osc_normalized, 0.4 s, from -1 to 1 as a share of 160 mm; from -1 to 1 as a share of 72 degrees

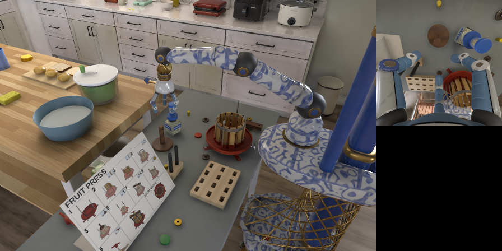R 657 189 1020, 4 2 -100, -45 -89 -4, 64, tips 0 -48 147, 30 17 147, -32 18 147. Base. Camera 73 1051 1703, 38 -70 -61, -89 -47 -1

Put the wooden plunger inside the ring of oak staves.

[0.137, 0.045, -0.429, 0.000, 0.000, 0.000, 0.31, 0.000, 0.029, -0.006, -0.009, -0.006, -0.006, 0.008, -0.007, -0.006, 0.000, 0.000, 0.000]
